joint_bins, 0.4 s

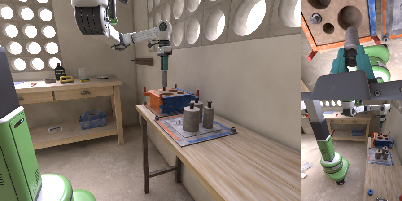R joints -71 82 83 111 -85 -100 -39, 718 110 276, 0 0 -100, -1 -100 0, 20. Torso joints 496. Base. Camera 305 -742 335, 34 90 -27, 93 -36 -3

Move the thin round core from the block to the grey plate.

172 126 141 145 133 137 66 0 128 128 128 128
